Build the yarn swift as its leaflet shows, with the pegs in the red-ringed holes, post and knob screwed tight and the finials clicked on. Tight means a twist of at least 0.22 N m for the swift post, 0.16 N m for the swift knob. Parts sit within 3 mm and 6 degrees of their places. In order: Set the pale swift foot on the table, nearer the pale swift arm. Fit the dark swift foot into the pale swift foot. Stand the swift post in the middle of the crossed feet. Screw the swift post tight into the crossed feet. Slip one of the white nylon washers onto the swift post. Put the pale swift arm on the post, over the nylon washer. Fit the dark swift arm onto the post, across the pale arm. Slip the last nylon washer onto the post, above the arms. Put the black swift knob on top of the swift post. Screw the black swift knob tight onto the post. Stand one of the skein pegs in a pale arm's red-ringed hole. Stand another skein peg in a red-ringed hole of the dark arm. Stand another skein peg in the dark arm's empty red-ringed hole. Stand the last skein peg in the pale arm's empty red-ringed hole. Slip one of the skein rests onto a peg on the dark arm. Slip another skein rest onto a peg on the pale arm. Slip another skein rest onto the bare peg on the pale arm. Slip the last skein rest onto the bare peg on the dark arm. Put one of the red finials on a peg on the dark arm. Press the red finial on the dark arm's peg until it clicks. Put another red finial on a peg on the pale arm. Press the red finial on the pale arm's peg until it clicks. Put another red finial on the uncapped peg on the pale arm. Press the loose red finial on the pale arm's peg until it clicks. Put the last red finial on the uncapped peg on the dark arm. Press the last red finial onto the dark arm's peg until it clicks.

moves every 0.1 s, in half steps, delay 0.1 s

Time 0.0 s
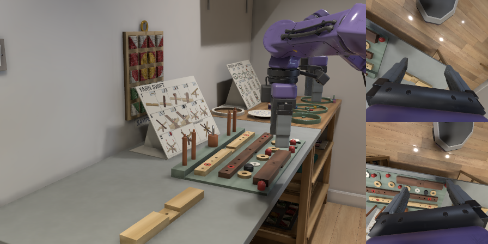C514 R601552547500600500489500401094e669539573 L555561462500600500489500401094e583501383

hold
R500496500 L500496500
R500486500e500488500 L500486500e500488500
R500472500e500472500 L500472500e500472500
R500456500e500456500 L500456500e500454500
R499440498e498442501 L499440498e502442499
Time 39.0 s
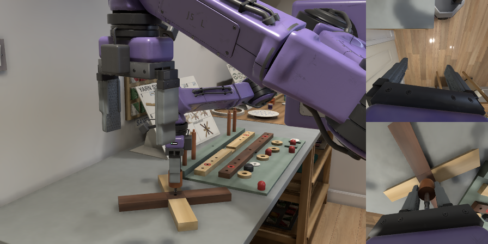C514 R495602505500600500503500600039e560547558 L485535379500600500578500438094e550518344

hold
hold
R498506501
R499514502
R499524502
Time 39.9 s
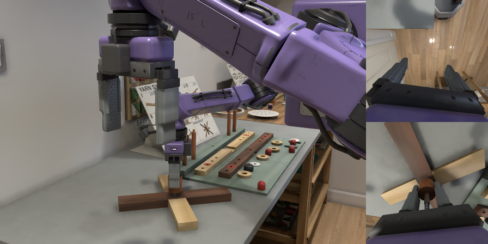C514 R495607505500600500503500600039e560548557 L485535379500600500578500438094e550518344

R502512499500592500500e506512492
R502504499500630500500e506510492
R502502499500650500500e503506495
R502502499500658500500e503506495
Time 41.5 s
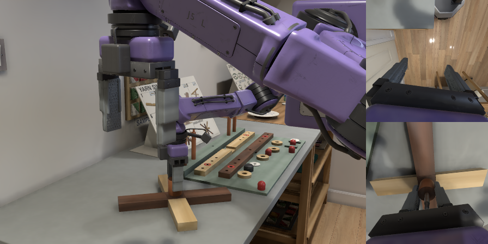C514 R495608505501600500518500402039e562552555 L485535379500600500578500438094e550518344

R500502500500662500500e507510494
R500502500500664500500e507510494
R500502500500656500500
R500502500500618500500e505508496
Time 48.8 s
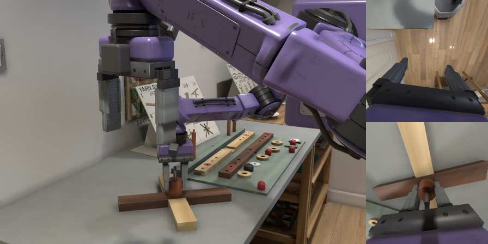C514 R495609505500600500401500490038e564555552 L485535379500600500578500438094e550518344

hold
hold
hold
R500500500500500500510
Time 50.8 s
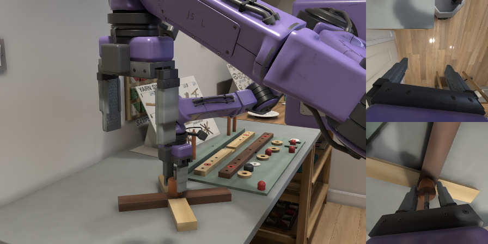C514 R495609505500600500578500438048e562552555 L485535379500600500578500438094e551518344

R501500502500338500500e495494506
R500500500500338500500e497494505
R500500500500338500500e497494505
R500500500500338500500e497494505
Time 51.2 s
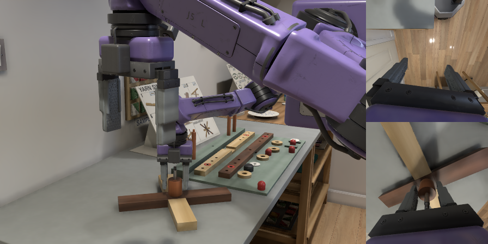C514 R495609505500600500599500516048e562551556 L485535379500600500578500438094e551518344

R500500500500336500500e497494505
R500498500500336500500e497494505
R500498500500336500500e499494504
R500500500500338500500e499496504
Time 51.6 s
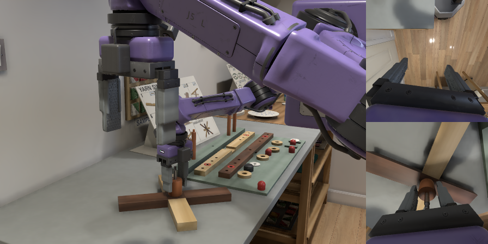C514 R495609505500600500563500578048e561550556 L485535379500600500578500438094e551518344

R500500500500338500500e499496504
R500500500500338500500e499496504
R500500500500338500500e499496502
R500500500500344500500
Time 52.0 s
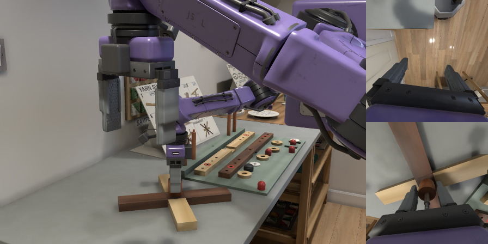C514 R495609505500600500474500597048e561549557 L485535379500600500578500438094e551518344

R500500500500382500500e499496502
hold
hold
R500500500500488500460
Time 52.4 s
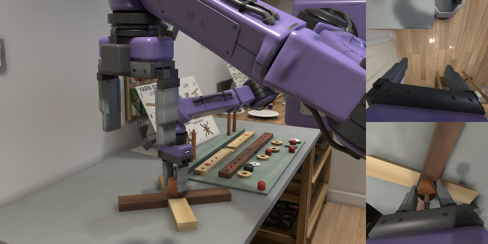C514 R495609505500600500431500572048e561549557 L485535379500600500578500438094e551518344

R500500500500496500460
R500500500500500500461
hold
R500500500500508500500
R500500500500546500500e502502499
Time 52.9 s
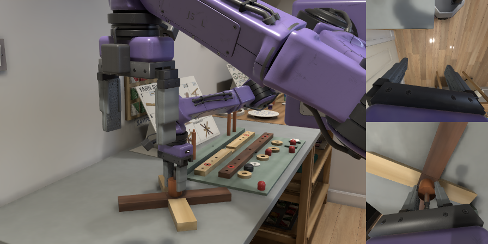C514 R495609505500600500430500571039e561549557 L485535379500600500578500438094e551518344

R500500500500592500500e501504498
R500502500500630500500e503506497
R500502500500650500500e503506497
R500502500500658500500e503506497
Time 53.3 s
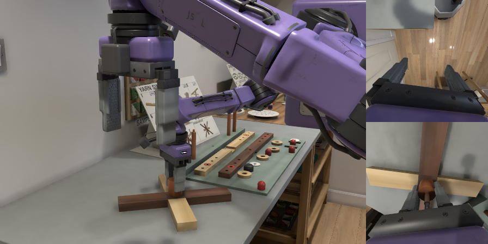C514 R495609505500600500466500594039e561549557 L485535379500600500578500438094e550518344

R500502500500662500500e503506497
R500502500500664500500e503506497
R500502500500664500500e505506496
R500502500500664500500e505506496
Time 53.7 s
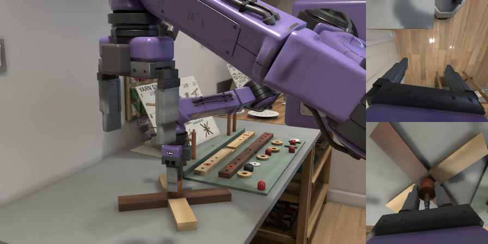C514 R495609505500600500537500593039e561550556 L485535379500600500578500438094e550518344

R500502500500662500500e505506496
R500502500500662500500e505506496
R500502500500662500500e505506496
R500502500500664500500e505506496
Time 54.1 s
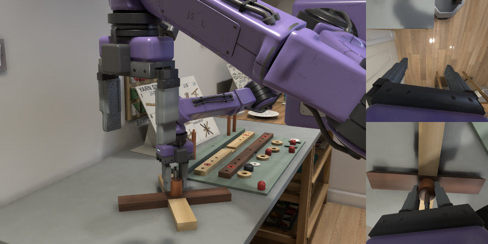C514 R495609505500600500597500526039e562551555 L485535379500600500578500438094e551518344

R500502500500664500500e505508496
R500502500500664500500e505508496
R500502500500664500500e505508494
R500502500500662500500e505508494
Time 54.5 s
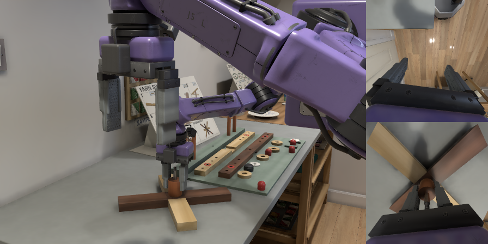C514 R495609505500600500589500454039e562552555 L485535379500600500578500438094e551518344

R500502500500662500500e505508494
R500502500500662500500e505508494
R500502500500664500500e505510494
R500502500500664500500e506510492
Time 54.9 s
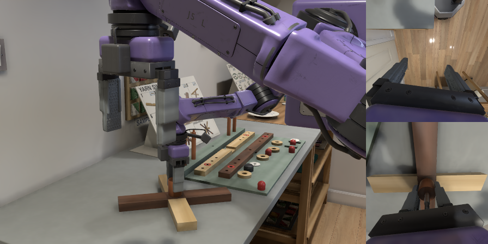C514 R495609505500600500526500404039e563553554 L485535379500600500578500438094e551518344

R500502500500664500500e506510492
R500502500500664500500e506510492
R500502500500662500500e506510492
R500502500500662500500e506510492
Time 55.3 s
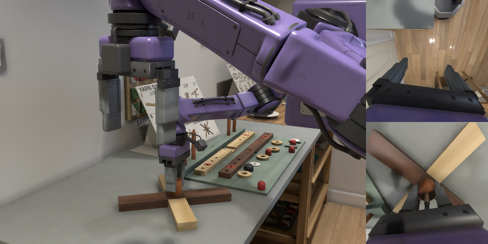C514 R495609505500600500446500416039e564554553 L485535379500600500578500438094e551518344

R500502500500656500500e505510490
R500502500500618500500
hold
hold
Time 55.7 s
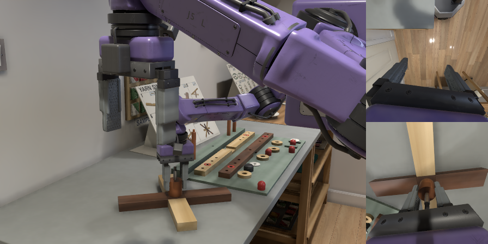C514 R495609505500600500401500485039e565556552 L485535379500600500578500438094e551518344

hold
hold
hold
R500502500500500500510
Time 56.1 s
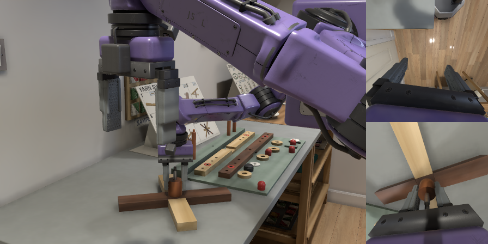C514 R495609505500600500400500493039e565556552 L485535379500600500578500438094e551518344

R500500500500500500509
hold
hold
R500498500500492500500
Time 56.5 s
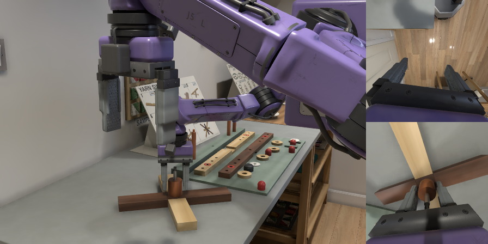C514 R495609505500600500400500494048e565556552 L485535379500600500578500438094e551518344

R501500502500454500500e499498502
R501500502500408500500e497496503
R501500502500370500500e495494506
R500500500500350500500e493492506
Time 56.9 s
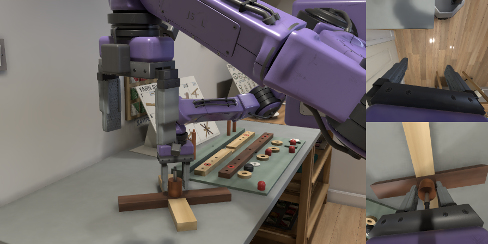C514 R495609505500600500408500461048e564555553 L485535379500600500578500438094e551518344

R500500500500342500500e492490507
R500500500500338500500e493490506
R500500500500338500500e493490506
R502500499500336500500e493490506
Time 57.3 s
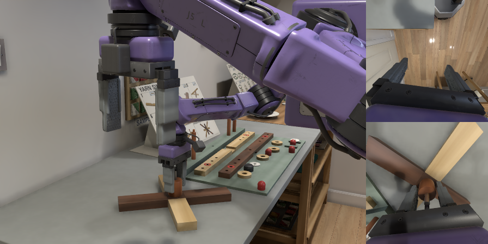C514 R495609505500600500465500406048e563554554 L485535379500600500578500438094e551518344

R502500499500336500500e493492506
R500498500500336500500e493492506
R500498500500338500500e495492504
R500500500500338500500e495492504
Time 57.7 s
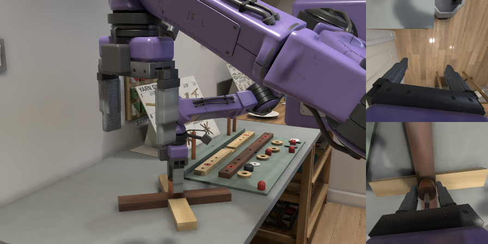C514 R495609505500600500546500411048e563553555 L485535379500600500578500438094e551518344

R501500502502338499500e495492504
R501500502500336500500e495492506
R500500500500336500500e495494506
R500500500500338500500e497494505
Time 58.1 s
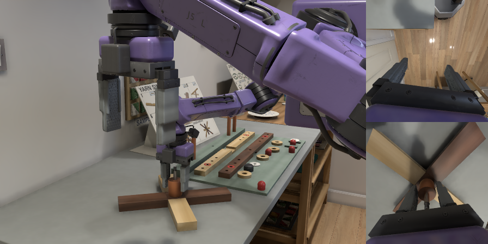C514 R495609505500600500594500465048e562552555 L485535379500600500578500438094e551518344

R500500500500338500500e497494505
R500500500500338500500e497494505
R500500500500336500500e497494505
R500500500500336500500e497494505
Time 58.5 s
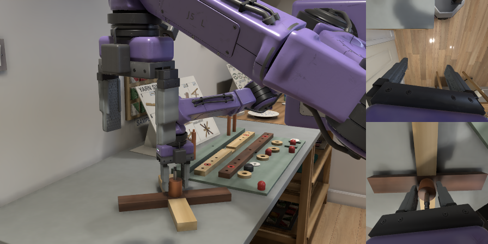C514 R495609505500600500584500554048e561551556 L485535379500600500578500438094e550518344

R500500500500336500500e499494504
R500500500500338500500e499494504
R500500500500338500500e499496504
R500500500500338500500e499496504
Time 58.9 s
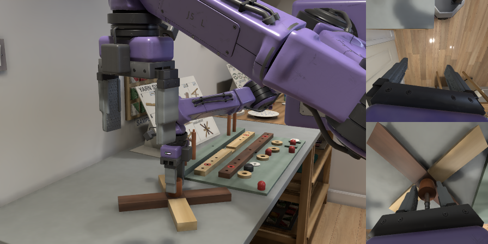C514 R495609505500600500516500599048e561550556 L485535379500600500578500438094e550518344

R500500500500338500500e499496504
R500498500500344500500
R500498500500384500500e499496504
R500498500500428500500
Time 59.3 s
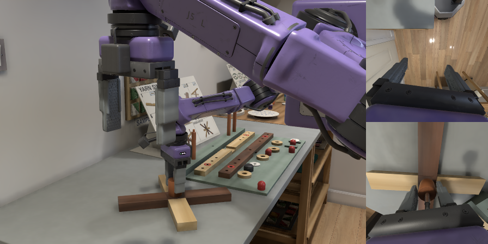C514 R495609505500600500448500585048e561549557 L485535379500600500578500438094e550518344

hold
R500500500500488500460
R500500500500496500460
R500500500500500500461
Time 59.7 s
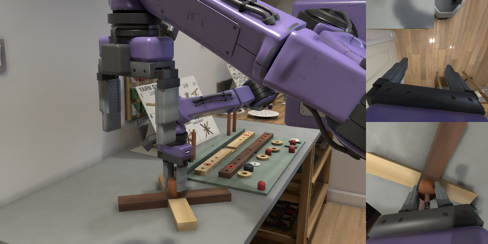C514 R495609505500600500430499572038e561549557 L485535379500600500578500438094e550518344

hold
R501500502498508501500
R501502502498546501500e502502499
R501502502498592501500e504504499
R500502500498630501500e503506497
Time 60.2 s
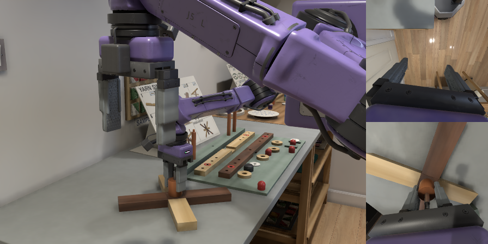C514 R495609505500600500437500578038e561549557 L485535379500600500578500438094e550518344

R500502500498650501500e503506497
R500502500500660500500e503506495
R500502500500662500500e505508496
R500502500500664500500e505508496
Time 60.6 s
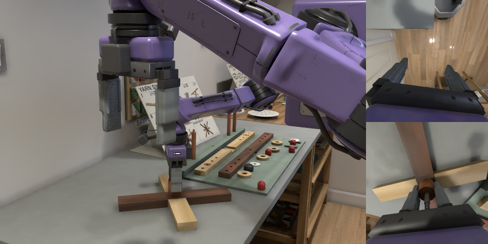C514 R495609505500600500496500600038e561549557 L485535379500600500578500438094e551518344

R500502500500664500500e505508496
R500502500501664502500e505506496
R500502500501662502500e505506496
R500502500501662502500e505506496
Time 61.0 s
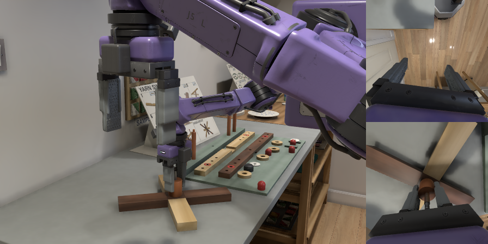C514 R495609505500600500572500570038e561550556 L485535379500600500578500438094e550518344

R500502500500662500500e505508496
R500502500500664500500e505508496
R500502500500664500500e505508494
R500502500500664500500e505508494
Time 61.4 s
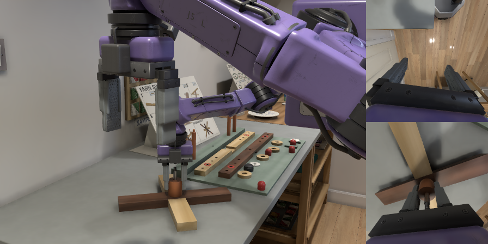C514 R495609505500600500599500484038e562552555 L485535379500600500578500438094e550518344

R500502500500664500500e505508494
R500502500500664500500e505508494
R500502500502662499500e505508494
R500502500502662499500e504508493
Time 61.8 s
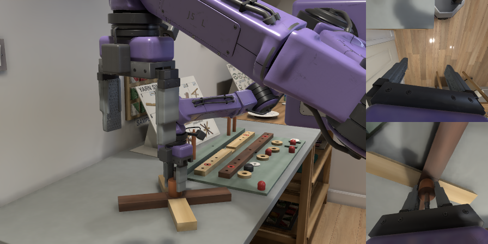C514 R495609505500600500562500422038e562552555 L485535379500600500578500438094e551518344

R500502500502662499500e504510493
R500502500500664500500e506510492
R500502500500664500500e506510492
R500502500500664500500e506510492
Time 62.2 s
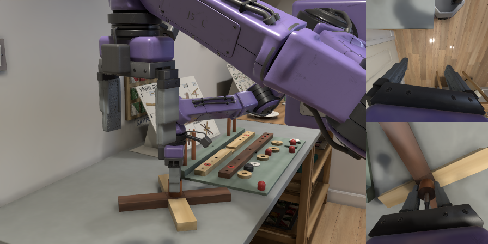C514 R495609505500600500474500403038e564554554 L485535379500600500578500438094e551518344

R500502500500664500500e505510490
R500502500500664500500e505512490
R500502500500656500500
R500502500500616500500e504508493
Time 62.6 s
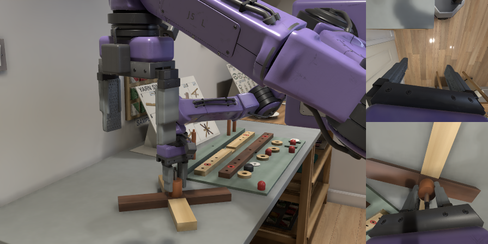C514 R495609505500600500416500446038e564555553 L485535379500600500578500438094e551518344

R500502500500570500500
hold
hold
hold
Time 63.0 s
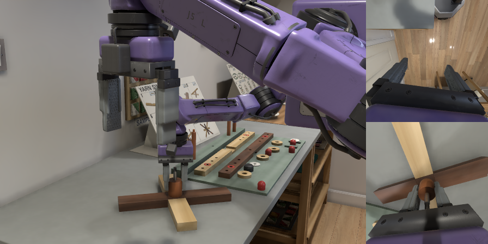C514 R495609505500600500400500493038e565556552 L485535379500600500578500438094e550518344

hold
R500502500500500500510
hold
hold
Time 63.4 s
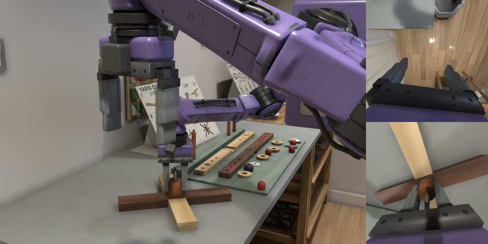C514 R495609505500600500400500494046e565556552 L485535379500600500578500438094e550518344

hold
R501498502500492500500
R501498502500454500500e499496502
R501498502500410500500e495494506
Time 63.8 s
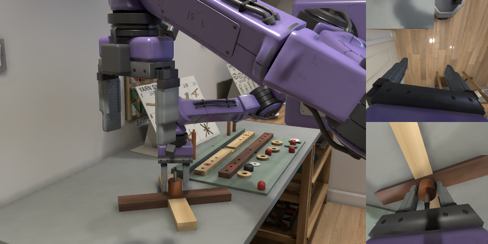C514 R495610505500600500400500492048e565556552 L485535379500600500578500438094e551518344

R500500500500372500500e495492506
R500500500500354500500e493492506
R500500500500346500500
R500500500500342500500e492490507
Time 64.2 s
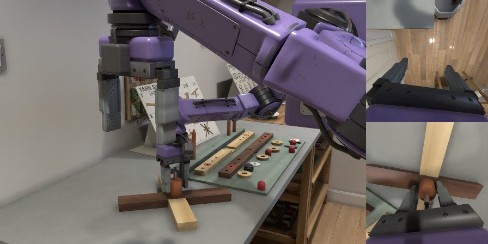C514 R495609505500600500429500430048e564555553 L485535379500600500578500438094e551518344

R500500500500340500500e493490506
R502500499499340498500e495494504
R500500500500340500500e495492504
R500500500500340500500e493492506
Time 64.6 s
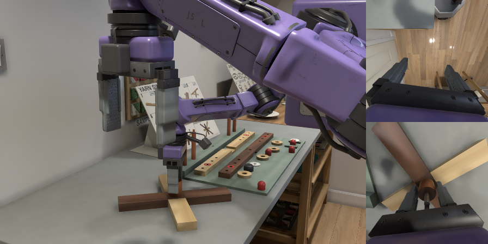C514 R495610505500600500493500400048e563554554 L485535379500600500578500438094e551518344

R500500500500340500500e493490506
R501500502500340500500e495492506
R501500502500340500500e495492506
R501500502500340500500e497492505
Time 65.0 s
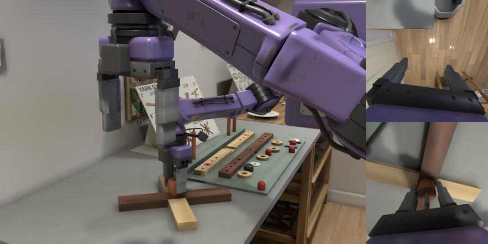C514 R495610505500600500575500434048e562552555 L485535379500600500578500438094e550518344

R500500500500340500500e495492506
R500500500500340500500e497494505
R500500500500340500500e497494505
R500500500500340500500e497494505
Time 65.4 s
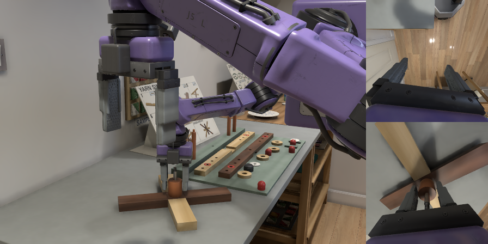C514 R495610505500600500600500510048e562551555 L485535379500600500578500438094e551518344

R500498500501340502500e497494505
R500498500501340502500e497494505
R500498500500340500500e499494504
R500500500500340500500e497494505
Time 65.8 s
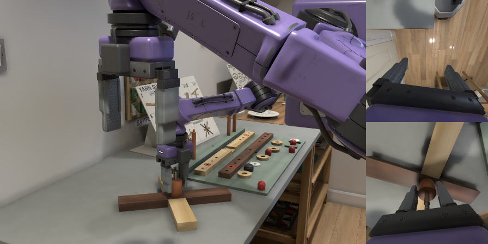C514 R495609505500600500561500579048e561550556 L485535379500600500578500438094e550518344

R500500500500340500500e499496504
R500500500500340500500e499496504
R500500500500340500500e499496504
R500500500500348500500
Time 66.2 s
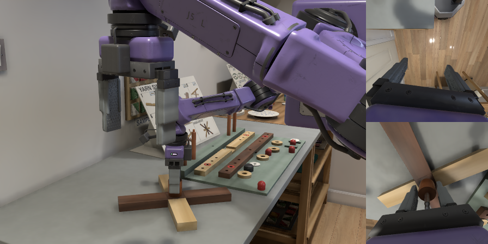C514 R495609505500600500484500599048e561550557 L485535379500600500578500438094e551518344

R500500500500386500500e499496502
R500500500500430500500
hold
R500500500500488500460
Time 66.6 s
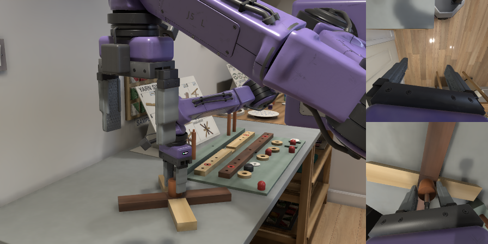C514 R495609505500600500440500580048e561549557 L485535379500600500578500438094e550518344

R500500500500496500460
R500500500500500500490
R500500500500500500490
R500500500500508500490
R500500500500544500500e502502499
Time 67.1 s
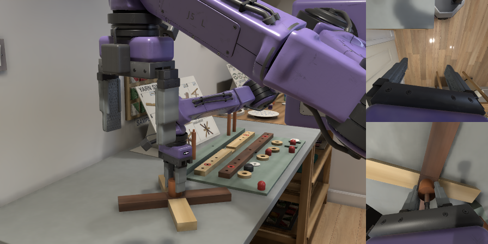C514 R495610505500600500438500578038e561549557 L485535379500600500578500438094e551518344

R500502500500588500500e502504499
R500502500500624500500e503506497
R500502500500644500500e503506497
R500504500500650500500e505506496
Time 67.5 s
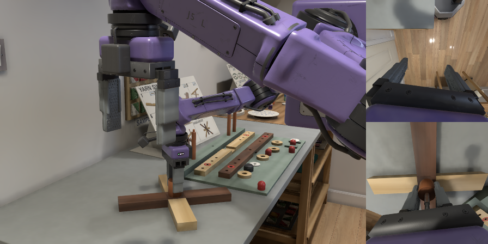C514 R495610505500600500484500599038e561549557 L485535379500600500578500438094e550518344

R500504500500654500500e505508496
R500504500500654500500
R500506500500656500500e505508496
R500506500500656500500e507508496
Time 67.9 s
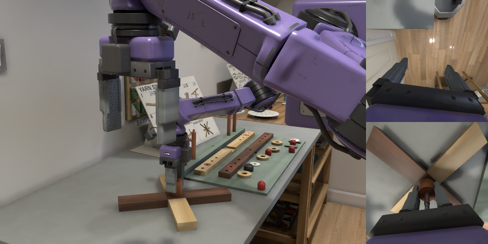C514 R495610505500600500550500587038e561550556 L485535379500600500578500438094e550518344

R500506500500656500500e508512493
R500506500500656500500
R500506500500656500500e507510494
R500506500500654500500e507510494
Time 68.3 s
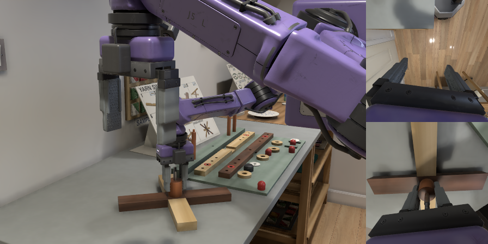C514 R495610505500600500599500515038e561551555 L485535379500600500578500438094e550518344

R500506500500654500500e508512493
R500506500500654500500e507512494
R500506500500656500500e507510494
R500508500500656500500e507510494
